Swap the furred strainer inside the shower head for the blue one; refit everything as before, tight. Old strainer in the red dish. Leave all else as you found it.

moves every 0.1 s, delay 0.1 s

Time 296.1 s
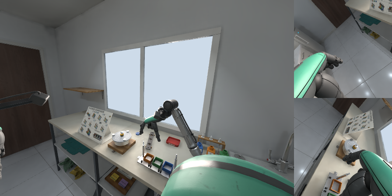C511 R512577373500600500418500557096t515488623i523606624m506606625r490540566l479539560e568591319 L411554300499600500582501443096t515512623i521394624m504394625r487393622l472396602e410549215 E445510

B522503486
B526503484
B528504481
B532504480
B534505479
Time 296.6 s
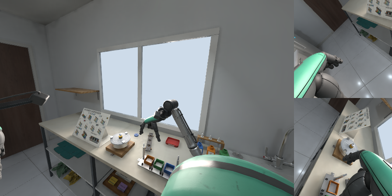C511 R512577373500600500418500557096t515488623i523606624m506606625r490540566l479539560e568591319 L411554300499600500582501443096t515512623i521394624m504394625r487393622l472396602e410549215 E445510

B536505478
B538505476
B540505474
B542505473
B544505472
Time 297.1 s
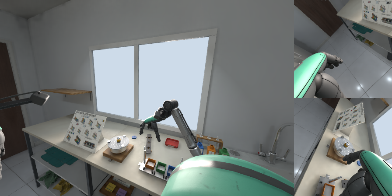C511 R512577373500600500418500557096t515488623i523606624m506606625r490540566l479539560e568591319 L411554300499600500582501443096t515512623i521394624m504394625r487393622l472396602e411549215 E445510

B546505471
L499500500 B547506470
B547506470
B548506470
B549506469
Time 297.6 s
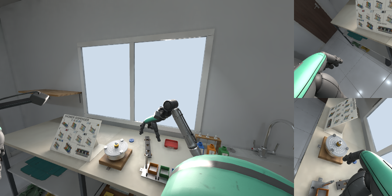C511 R512577373500600500418500557096t515488623i523606624m506606625r490540566l479539560e569591319 L411554300499600500582500443096t515512623i521394624m504394625r487393622l472396602e411549214 E445510

B549506468
B549506468
B549506469
B549506469
B548506470
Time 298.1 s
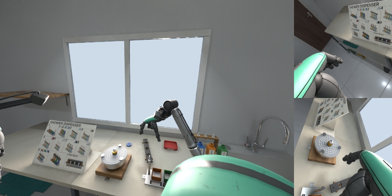C511 R512577373500600500418500557096t515488623i523606624m506606625r490540566l479539560e569591319 L411554300499600500582500443096t515512623i521394624m504394625r487393622l472396602e411549214 E445510

B548506470
B547506471
B545506471
B543506472
B542506473
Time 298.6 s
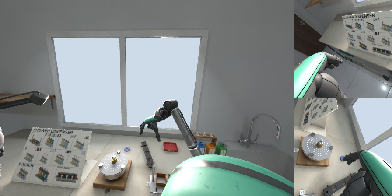C511 R512577373500600500418500557096t515488623i523606624m506606625r490540566l479539560e569591318 L411554300499600500582500443096t515512623i521394624m504394625r487393622l472396602e411549214 E445510

B541505474
B538505476
B536504477
B534504479
B531504480
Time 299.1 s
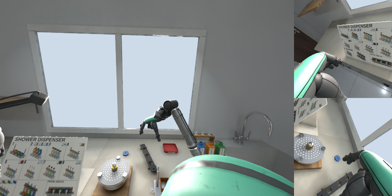C511 R512577373500600500418500557096t515488623i523606624m506606625r490540566l479539560e569591318 L411554300499600500582500443096t515512623i521394624m504394625r487393622l472396602e411549214 E445510

B528504482
B525504484
B523503486
B520503487
B517502489
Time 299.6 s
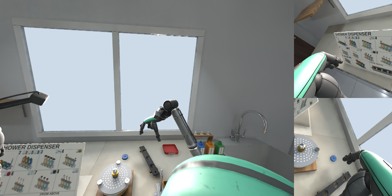C511 R512577373500600500418500557096t515488623i523606624m506606625r490540566l479539560e568591319 L411554300499600500582500443096t515512623i521394624m504394625r487393622l472396602e410549215 E445510

R501500500 B513502491
B510501494
B507501496
hold
hold
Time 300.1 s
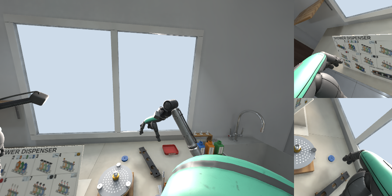C511 R512577373500600500418500557096t515488623i523606624m506606625r490540566l479539560e568591319 L411554300499600500582500443096t515512623i521394624m504394625r487393622l472396602e409549216 E445510

hold
hold
hold
hold
hold
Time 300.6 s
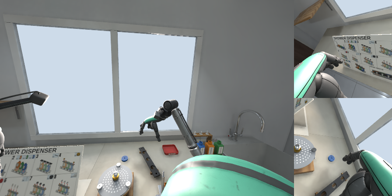C511 R512577373500600500418500557096t515488623i523606624m506606625r490540566l479539560e567591319 L411554300499600500582500443096t515512623i521394624m504394625r487393622l472396602e409549216 E445510

E508512
E525538
E548572
E567601
E576613
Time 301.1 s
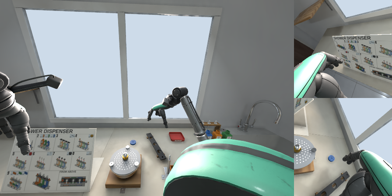C520 R528573372500600500424500566096t515488623i523606624m506606625r490540566l479539560e577587312 L419550310499600500575500434096t515512623i521394624m504394625r487393622l472396602e408545227 E451519

E570605
E551576
hold
hold
hold
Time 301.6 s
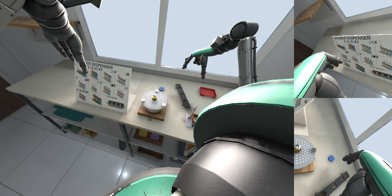C546 R569563363500600500446500584096t515488623i523606624m506606625r490540566l479539560e599577292 L447539335499600500554500416096t515512623i521394624m504394625r487393622l472396602e413535258 E468544

hold
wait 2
Ri500498501 L498500497
Rt500506501i500491501m500494500 L489499482e481495484
Rt500511501i500486501m500488500 L479499466e465487469
Rt500512501i501488500m500488500 L472498455e458481457
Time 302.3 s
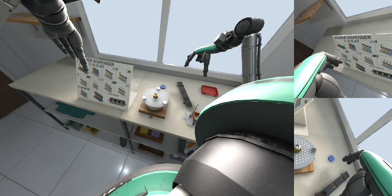C546 R570563363500600500447500585096t515489623i523602625m506605625r490540566l479539560e599577291 L447539333499600500553500415096t515512623i521394624m504394625r487393622l472396602e410534257 E468545

Rt500513500i501490500m500488500 L471500453e460480451
Rt500512500i500489500m500488500 L472498454e464478446
Rt500513500i500489500m500488500 L473501454e471490449
Rt500511500i500491500m500488500 L473499454e477498451
Rt500512499m500495499r500500499l500500499 L472500455
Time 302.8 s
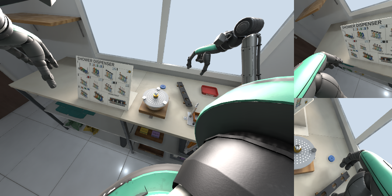C546 R570563363500600500447500585058t515510624i524581626m506584625r490540566l479539560e600577291 L433539311499600501553501415096t515512623i521394624m504394625r487393622l472396602e392525233 E468545

Rt500499500i500498500m500499500r500501500 L472499455
Rt500501500i500499500m500498500 L472500454
Rt501514498i499491499m500491499r500500499l501500499 L472499454
Rt500501500i500499500m500498500r500499500l501500501 L474499457
Ri500502500l500500501 L483499472
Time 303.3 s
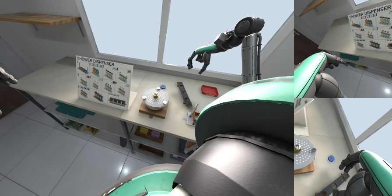C546 R570563363500600500447500585040t515520624i524574625m506575625r490540566l479539559e600577291 L419539288499600500553501415096t515512623i521394624m504394625r487393622l472396602e385528207 E468545

Rr500500501
Rt500497500 L499500500
hold
hold
hold
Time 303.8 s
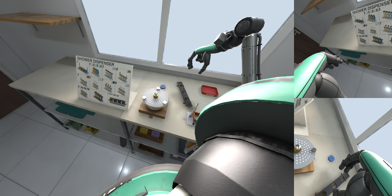C546 R570563363500600500447500585045t515517624i524576626m506576625r490540567l478539560e600577291 L415539281499600500553500415096t515512623i521394624m504394625r487393622l472396602e384529197 E468545

hold
R500499498 L500499499
R500499499
hold
hold
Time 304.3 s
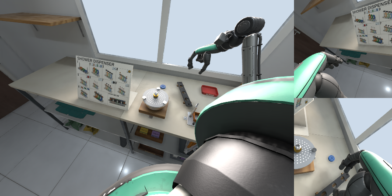C546 R570562362500600500447500585045t515517624i524576626m506576625r490540567l478539560e600577291 L415539281499600500553500415096t515512623i521394624m504394625r487393622l472396602e384529197 E468545

R499499500
R496499502
R490500505500501500500
R482500508499502501500
R475500511499502501500
R468501514500503501500
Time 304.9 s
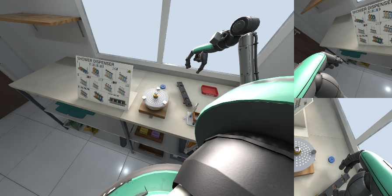C546 R566562364500600499448500585045t515517624i524576626m506576625r490540567l478539560e599575293 L415539281499600500553500415096t515512623i521394624m504394625r487393622l472396602e384529197 E468545

R463503515500504501500
R459504515500505501500
R457506514500506500500
R457509513500506500500e498484516
R458513512500507500500e499482515
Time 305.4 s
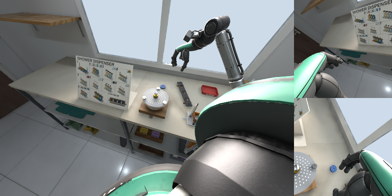C546 R547564371499600498454501589045t515517624i524576626m506576625r490540567l478539560e598570301 L415539281499600500553500415096t515512623i521394624m504394625r487393622l472396602e384529197 E468545

R462517511500508501500e499482514
R466520509501509500500e501482512
R472523508501509500500e502482510
R478524507501509500500e502482508
R485526507501510501500e503483506
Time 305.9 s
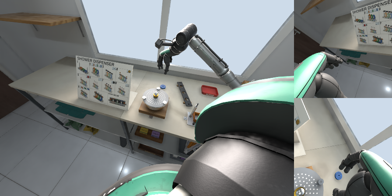C546 R529573377500600498467502594045t515517624i524576626m506576625r490540567l478539560e598560308 L415539281499600500553500415096t515512623i521394624m504394625r487393622l472396602e384529197 E468545

R490525505501509500500e504485504
R496524504501508500500e504485503
R499521504501508500500e505486502
R502519503501507500500e504488501
R503515502501505500500e503492500
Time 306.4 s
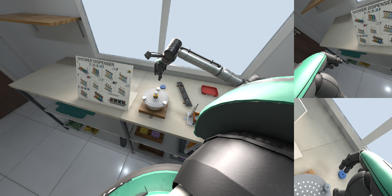C546 R524585380500600499482501598045t515517624i524576626m506576625r490540567l478539560e600552310 L415539281499600500553500415096t515512623i521394624m504394625r487393622l472396602e384529197 E468545

R503509502501503500500e503493500
R502506501500502500500e502496500
hold
hold
hold
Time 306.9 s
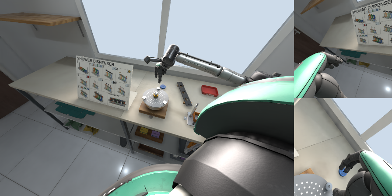C546 R525590380500600500488500599045t515517624i524576626m506576625r490540567l478539560e601550310 L415539281499600500553500415096t515512623i521394624m504394625r487393622l472396602e384529197 E468545

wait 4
R500500500
hold
R500500501
hold
R500500500
Rt500501500i500499500
R500501500500505500500t500502500m500499500
R500504500501512500500t501514498i499493499m500494499r500500498l501500498
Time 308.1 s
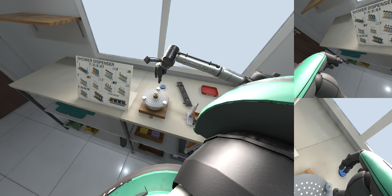C546 R525590381500600500488500599044t515517624i524576626m506576625r490540567l478539560e601550310 L415539281499600500553500415096t515512623i521394624m504394625r487393622l472396602e384529197 E468545

R500507500501516501500t500502500i500498500m500498500r500500499l501500500
R500508499500518500500t501510499i500494499m500494499l500500499
R501507500500519500500t499495501i501501500m500501500r500500501l500500501
R500507500500519500500m500501501
R500507500500518500500
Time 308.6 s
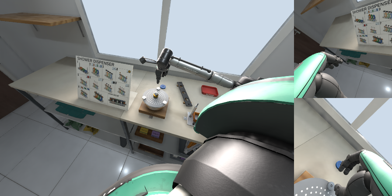C546 R526594381500600501518500598032t515524624i524571625m506572625r490540566l479539559e596556312 L415539281499600500553500415096t515512623i521394624m504394625r487393622l472396602e384529197 E468545

R500508500500518500500
R501508499500518499500
R501508499500519499500
R500507500500519500500
R500507500500518500500
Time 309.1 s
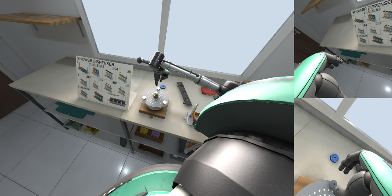C546 R526598380500600500548500588038t515520624i524573625m506573626r490540566l479539560e588562315 L415539281499600500553500415096t515512623i521394624m504394625r487393622l472396602e384529197 E468545

R501507500500518500500
R501507500500518500500
R500506500500514500500
hold
hold
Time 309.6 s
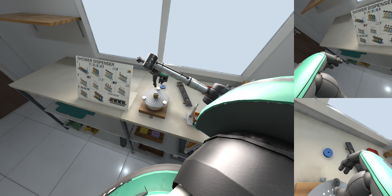C546 R526601380500600500571500571038t515520624i524573625m506573626r490540566l479539560e580567316 L415539281499600500553500415096t515512623i521394624m504394625r487393622l472396602e384529197 E468545

hold
R503510498
R504519497e506502496
R504523497e505503496
R502517499e502503497
